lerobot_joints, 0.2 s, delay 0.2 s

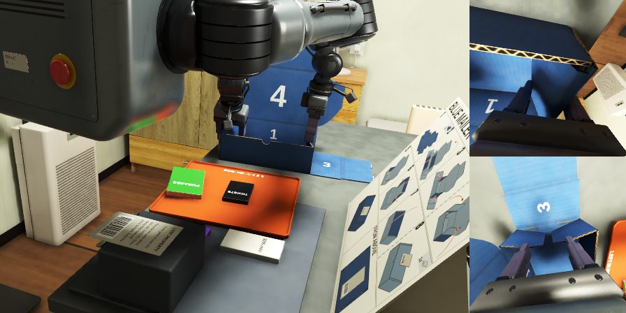R joints 95 20 -113 52 -73 21 22, 642 -224 1018, 0 8 -100, -98 -22 -2, 70. L joints 82 2 -97 68 -78 -30 166, 596 12 967, 40 15 -90, -21 97 6, 58. Torso joints 497. Base. Camera -491 -507 1403, 84 39 -38, 44 -89 7
{"right_j1.pos": 95.2, "right_j2.pos": 19.6, "right_j3.pos": -113.0, "right_j4.pos": 52.1, "right_j5.pos": -73.4, "right_j6.pos": 20.5, "right_j7.pos": 21.6, "right_grip.pos": 74, "left_j1.pos": 81.7, "left_j2.pos": 2.4, "left_j3.pos": -97.4, "left_j4.pos": 67.8, "left_j5.pos": -77.6, "left_j6.pos": -29.9, "left_j7.pos": 166.5, "left_grip.pos": 62, "t1.pos": 496.5, "forward.pos": 0.0, "left.pos": 0.0, "turn_left.pos": 0.0}

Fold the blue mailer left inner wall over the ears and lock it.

{"right_j1.pos": 94.1, "right_j2.pos": 19.3, "right_j3.pos": -113.4, "right_j4.pos": 51.7, "right_j5.pos": -73.0, "right_j6.pos": 20.5, "right_j7.pos": 21.6, "right_grip.pos": 75, "left_j1.pos": 81.5, "left_j2.pos": 5.0, "left_j3.pos": -97.3, "left_j4.pos": 70.8, "left_j5.pos": -78.1, "left_j6.pos": -30.3, "left_j7.pos": 166.9, "left_grip.pos": 20, "t1.pos": 495.8, "forward.pos": 0.0, "left.pos": 0.1, "turn_left.pos": 0.0}
